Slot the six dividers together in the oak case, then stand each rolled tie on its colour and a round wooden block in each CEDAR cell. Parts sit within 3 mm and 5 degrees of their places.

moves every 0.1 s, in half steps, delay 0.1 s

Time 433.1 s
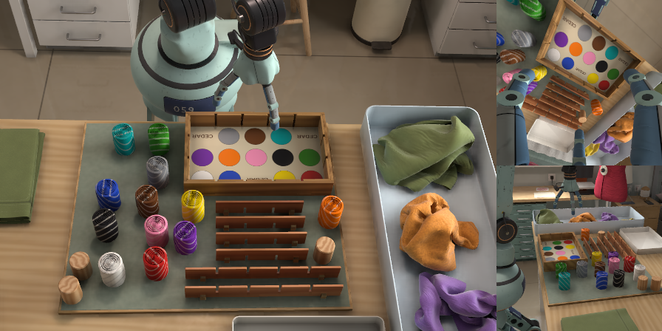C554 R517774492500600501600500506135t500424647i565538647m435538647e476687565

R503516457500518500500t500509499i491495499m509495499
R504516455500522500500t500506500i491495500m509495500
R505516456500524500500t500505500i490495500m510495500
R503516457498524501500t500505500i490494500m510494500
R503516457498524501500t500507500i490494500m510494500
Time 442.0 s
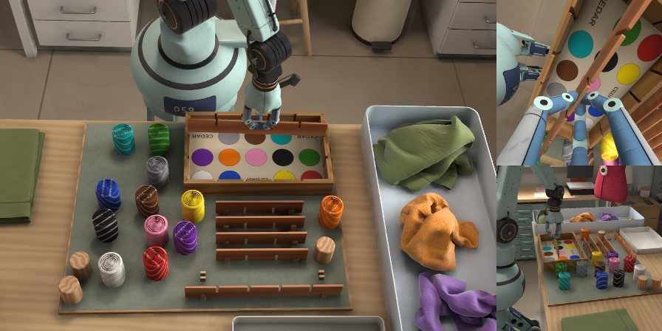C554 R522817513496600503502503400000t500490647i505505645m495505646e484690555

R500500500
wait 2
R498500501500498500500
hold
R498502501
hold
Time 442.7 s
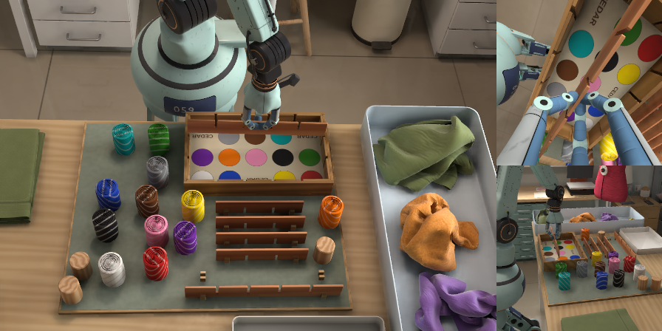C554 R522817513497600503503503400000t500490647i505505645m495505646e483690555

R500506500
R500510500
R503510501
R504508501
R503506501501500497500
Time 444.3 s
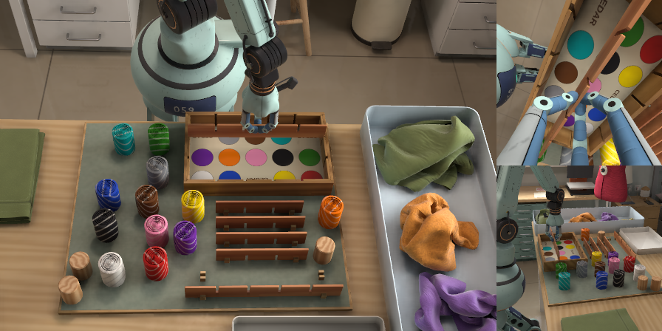C554 R522821514499600503503503400000t500490647i505505645m495505646e485691553

R500524500
R500530500
R500532500
R500530500
R500526500
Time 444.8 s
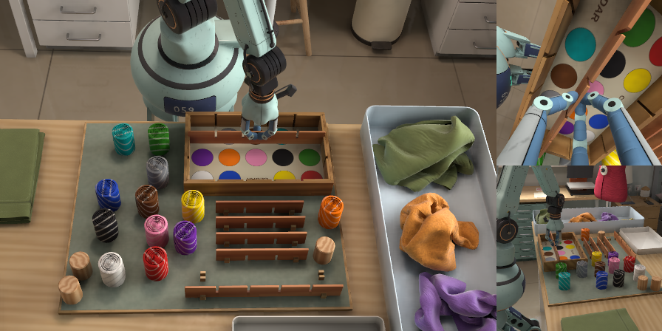C554 R522828514499600503503503400000t500490647i505505645m495505646e489693547

R500520500
R500512500
R500506500t500517491i482488487m518488486
R500504500t500506497i494496496m507496496
R500502500t500499500i501501500m499501500
Rt500497500i503502500m497501500
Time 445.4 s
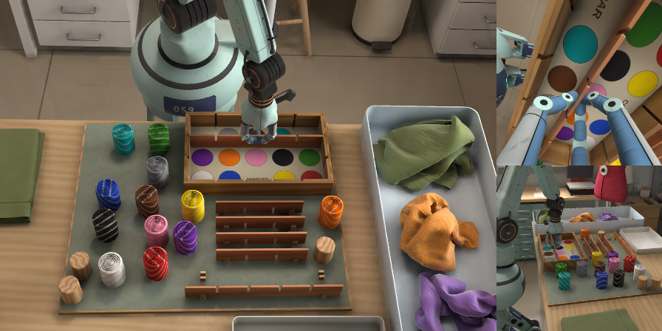C554 R522831514499600503503503400002t500489647i506506646m494506646e490694545

R500502500t500495500i504502500m496502500
Rt500491499i508503500m491504500
Rt500492499i508503501m491503500
Rt500496500
R500496500
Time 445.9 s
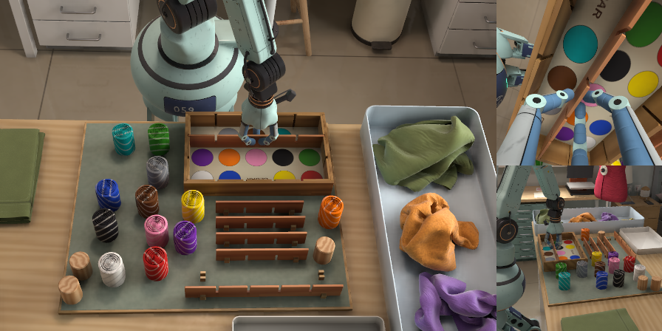C554 R522831514499600503503503400018t500481646i513509646m487509646e490694545

R500482500t500502500
R500464500i501500500
R499442492t500501500
R501428479t500499500i502500500m499500500
R501440445
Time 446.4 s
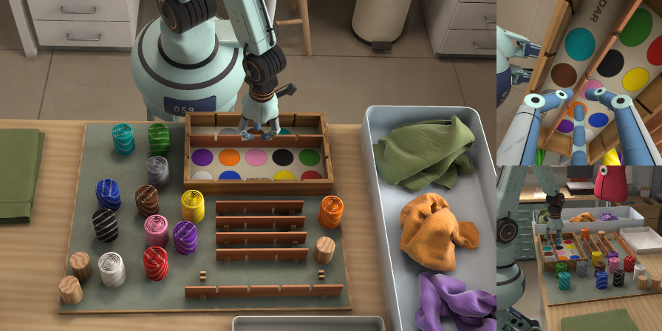C554 R522822512499600503503503400022t500481646i516510646m483510646e485691552

R503462413
R504484396500500500500
R503496392
R501500392
R504502394
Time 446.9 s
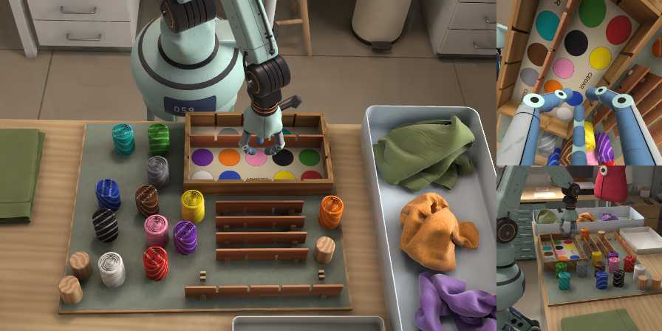C554 R523814487500600503503503400024t500480646i517510646m483510646e489696540

R504502394
R503500392496500501500
R504500394
R503500392
R504502394
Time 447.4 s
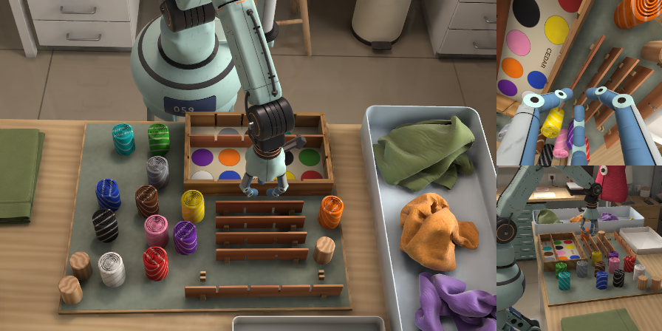C554 R524815458499600503503503400024t500480646i517510646m483510646e494707522

R504502394497500499500
R504500394
R503500392
R503502392
R503508392496500499500
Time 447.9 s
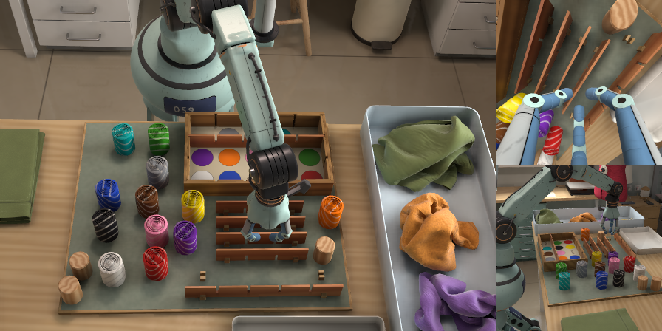C554 R525815429500600503503503400024t500480646i517510646m483510646e497729503

R504522408
R504536427
R503538457
R501530483
R501512497
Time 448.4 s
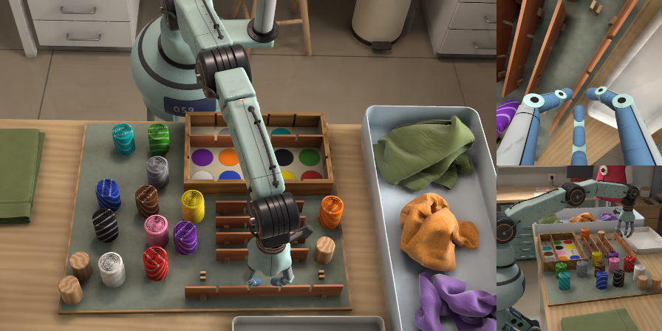C554 R525823410500600501503501400024t500480646i517510646m483510646e500753492

hold
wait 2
R500500500
hold
hold
R499514498
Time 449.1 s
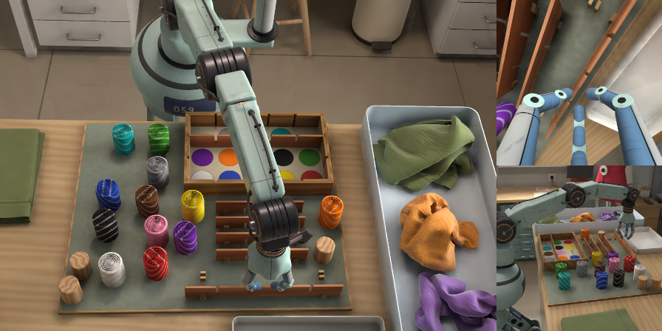C554 R525823410500600501503501400024t500480646i517510646m483510646e500752492

R501526497501498502500
R502534499
R502536499500500500500i499500500m501500500
R500528500t500504499i494497498m505497498
R498522501t500504500i496498500m504498500
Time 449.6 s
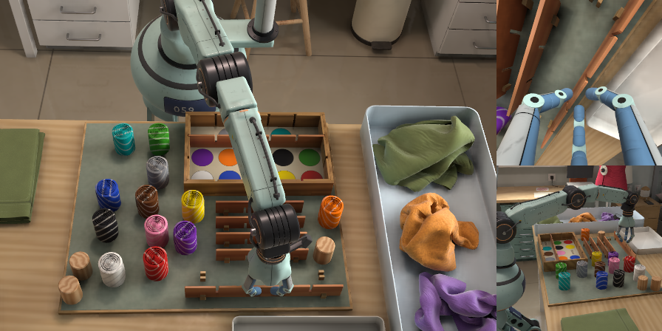C554 R526831410500600501504501400024t500480646i517510646m483510646e500756491

R500514500t500504500i496498500
Rt500504501i498499501m502499501
Rt500504500i497498500m503498500
R500500500t500505500i496498500m504498500
Rt500505500i496498500m504498500
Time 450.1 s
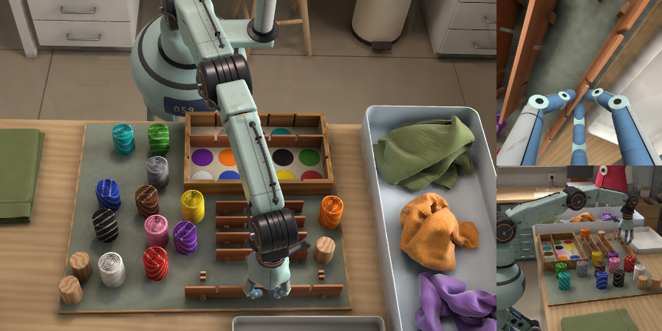C554 R525833410500600501504501400013t500486647i512507647m487507646e500756491

Rt500501500i496498500m504498500
Rt500499500i496497500m499500500
Ri495496500m499500500
Ri495496500
Rt500506497i495496496m506496497
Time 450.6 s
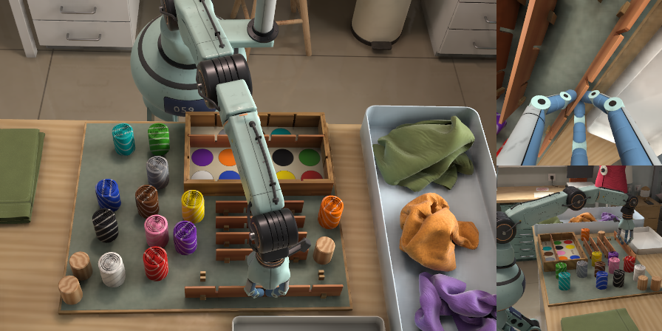C554 R525833410500600501504501400008t500486647i507505647m489506647e500756491

Rt500514493i486491489m516490490
Rt500521488i478486481m524486483
R500498500t500522487i477485480m524486481
R500486500t500521488i478486481m522487482
R500468500
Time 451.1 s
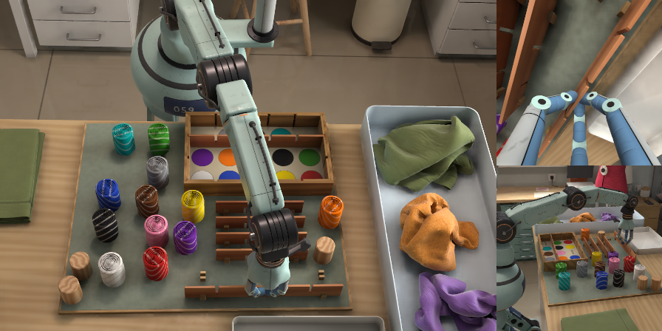C554 R525833410500600501504501400000t500489646i504504645m494504645e500756491

R501450502
R499436509
R498428534
R499426561
R497442587
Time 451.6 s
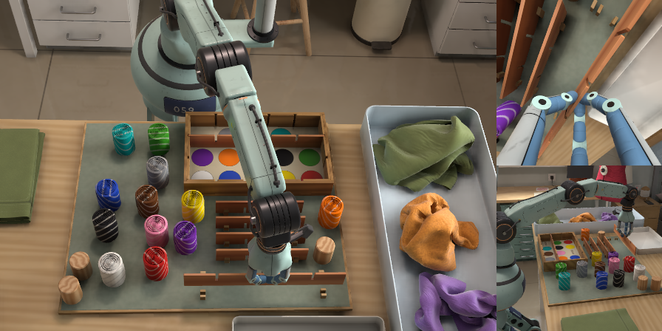C554 R525817414500600501504501400000t500489646i504504645m494504644e499738498

R495464601503500501500
R496482606
R498492610
R496498613503500503500
R496500611
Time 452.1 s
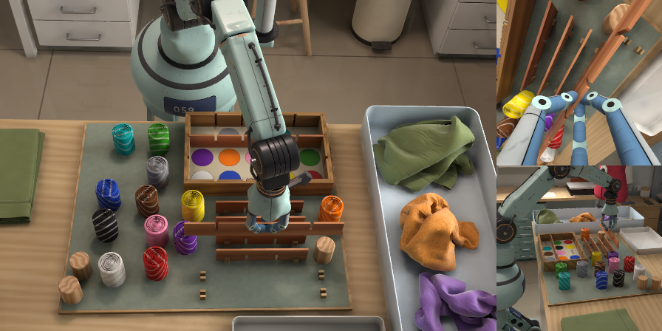C554 R524810439499600501504501400000t500489646i504504645m494504644e495715514

R495502609
R497500608
R497500608503500501500
R496500611
R495502609504502501500
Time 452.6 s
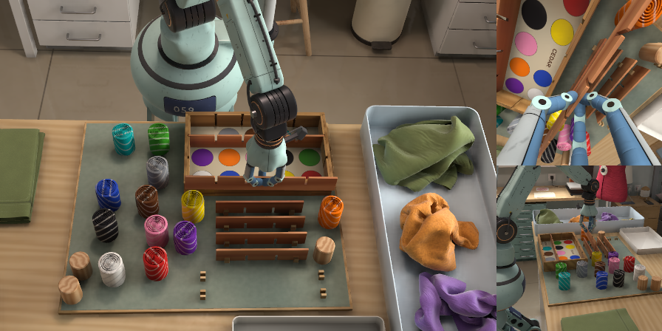C554 R523810472498600501504501400000t500489646i504504645m494504644e490697537

R496504606
R499518589503500501500
R500530565
R499530536503500501500
R499520511
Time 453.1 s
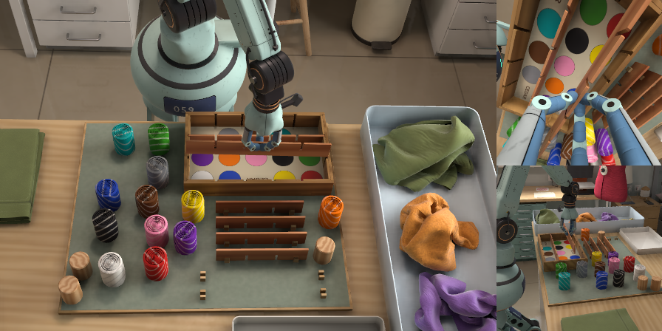C554 R522814496497600502503502400000t500489646i504504645m494504644e487693547

R500512500
hold
hold
hold
hold
R500504500
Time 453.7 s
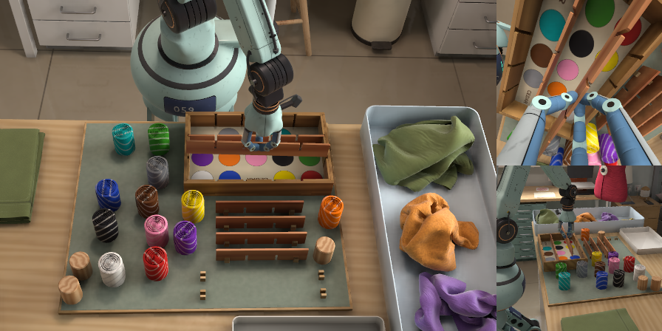C554 R522816496497600503503503400000t500489646i504504645m494504644e488693546

R502506499502498499500
R502508499
R502510499
R504510499
R504508501
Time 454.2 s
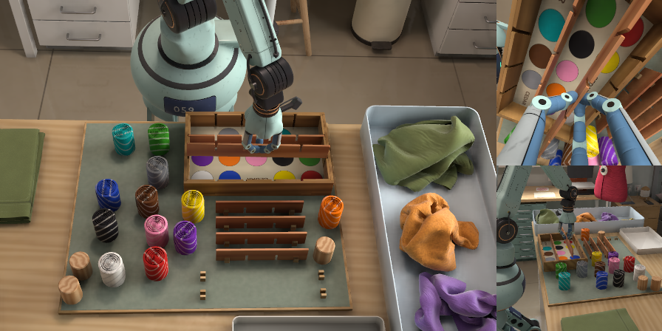C554 R523819496497600504504504400000t500489646i504504645m494504644e489694544

R503506501499500498500
R498506501500500494500
R497504499
R497502499
hold
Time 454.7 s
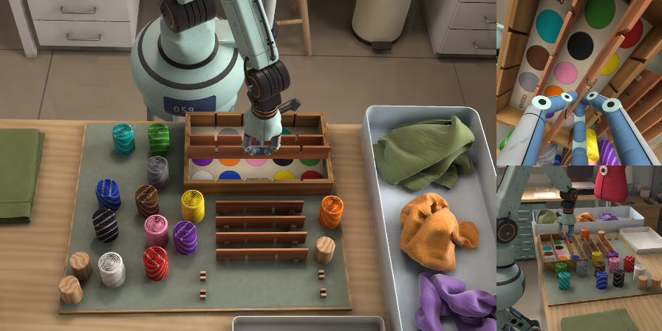C554 R523820496500600504504504400000t500489646i504504645m494504644e489694543

hold
hold
R500508500
R500516500
R500524500
R500528500
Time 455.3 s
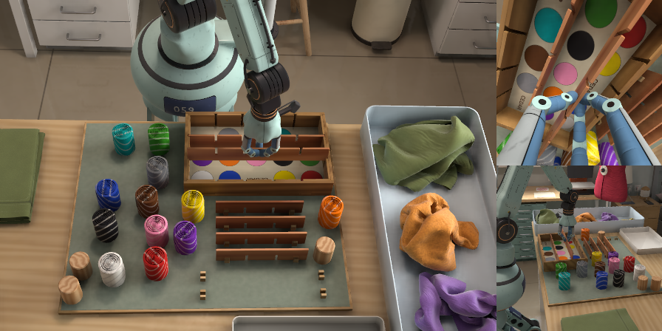C554 R523823496499600504504504400000t500489646i504504645m494504644e490695541

R500530500
R500530500
R500526500
R500520500
R500512500
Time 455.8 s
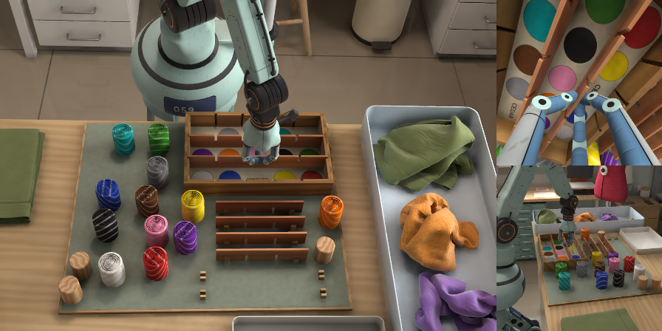C554 R523831496499600504504504400000t500489646i504504645m494504644e493698536

R500506500t500515492i483489487m517490488
Rt500505497i494496496m506496496
R500500500t500499500i501501500m499501500
Rt500497500i503501500m497502500
Rt500495500i504502500m496502500
Rt500492500i509504500m494503501
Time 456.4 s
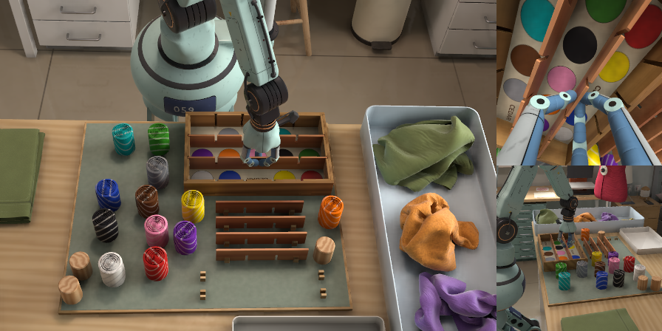C554 R523831496500600504504504400007t500485646i507506646m491506645e493698536

Ri510504500m493503501
Rt500498500i508503501
R500498500m496501501
R498484501m498501501
R499464498
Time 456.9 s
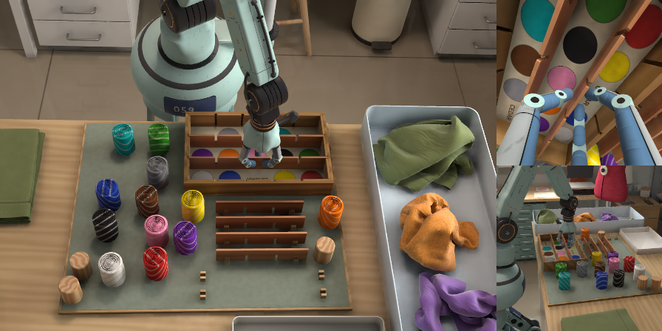C554 R523830496499600504504504400021t500481646i516509646m484509646e492698537

R499442492
R500430481t500499500m499501500
R502440449498500501500
R502462415
R503486398498502501500
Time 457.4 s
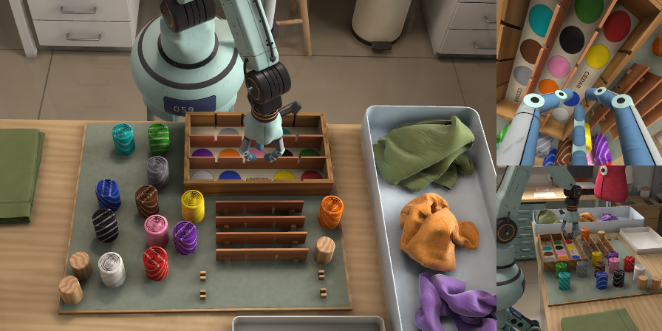C554 R523815485499600503504503400023t500480646i516509646m483510646e489696540

R503504398
R502524413496500499500
R502538434
R501536464
R502526487
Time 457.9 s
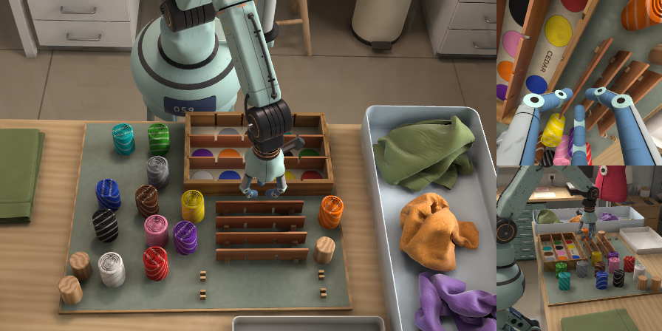C554 R523821465500600502503502400023t500480646i516509646m483510646e493705526

R502514499
hold
hold
hold
hold
R498512501
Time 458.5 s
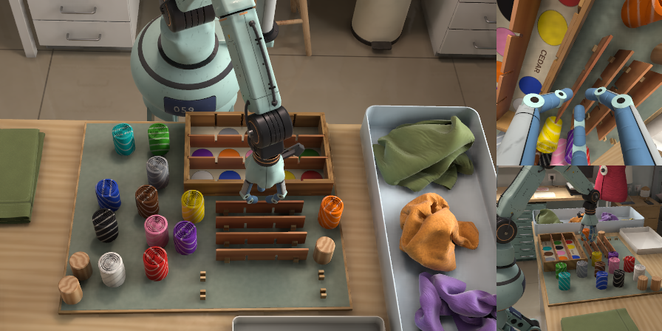C554 R524823465500600501504501400023t500480646i516509646m483510646e494705525

R498526501
R500532500
R500532500
R500526500t500503499i495497498m505497498
R500520500t500502500i499499500m501499500
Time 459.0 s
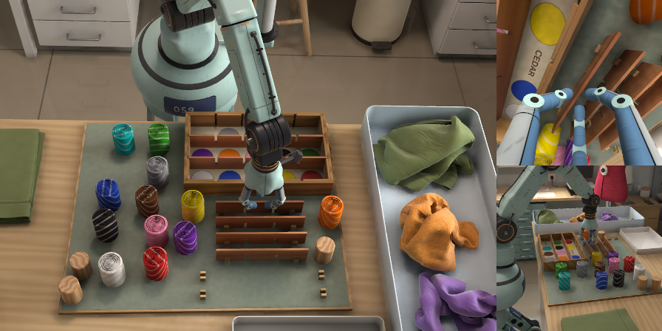C554 R523830465500600501503501400023t500480646i516509646m483510646e495708522

R500510500t500504499i495497498m505497498
Rt500499501i501501501m498501501
Rt500500501m499500501
Rt500503501i498499501m502499501
R500502500
Rt500505500i496498500m504498500
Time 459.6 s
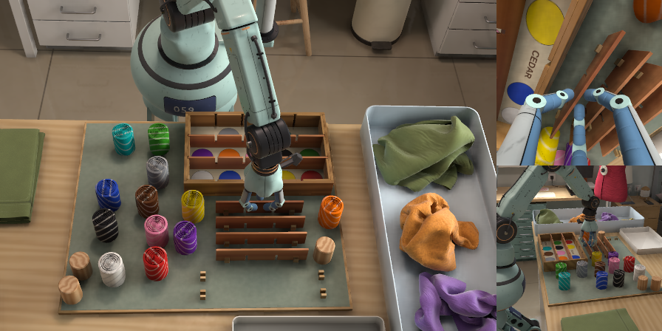C554 R524832465500600501503501400016t500484647i514508647m486508647e496709521

Rt500505500i496497500m504497500
Rt500505500i496497500m504497500
Rt500501500i496497500m504497500
Rt500505498i496497498m504497498
Rt500513493i486491491m513492491
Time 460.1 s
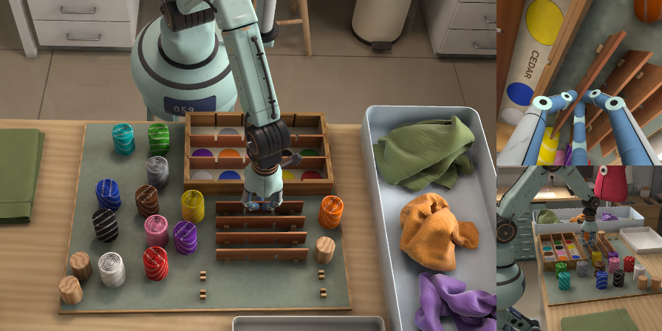C554 R524832465500600501503501400007t500487648i509506647m490506647e496709521

Rt500521488i479487483m521487484
Rt500523486i478485481m522486482
Ri480485483m520486484
Rm521486483
hold
Ri481485484
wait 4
R500486500
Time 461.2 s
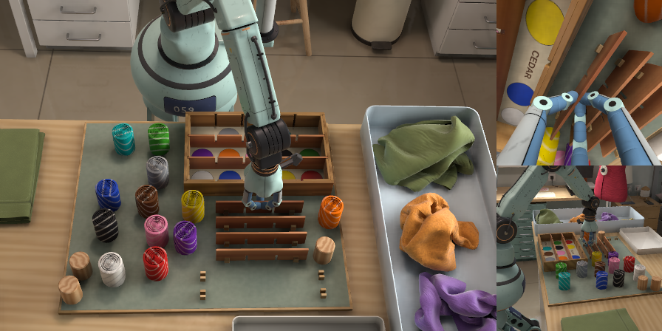C554 R524832465500600501503501400000t500490646i505505645m495505644e496709521

R500468500i482484484
R500448500
R501434502
R505418509i478486482
R510410518500496500500
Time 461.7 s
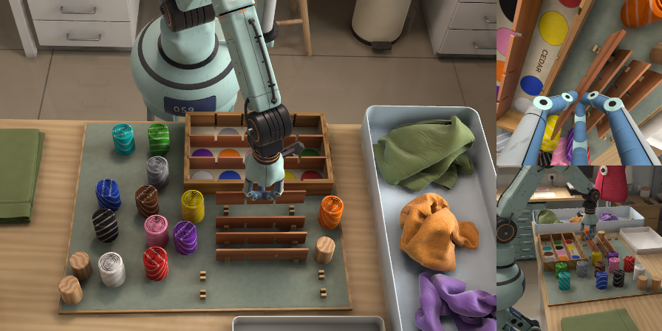C554 R524817466500600501504501400000t500490646i505505645m495505644e493703528

R514424525500484500500
R517448526501470502500t500521487
R519466527503464501500
R520474529503462501500
R521478533503462501500
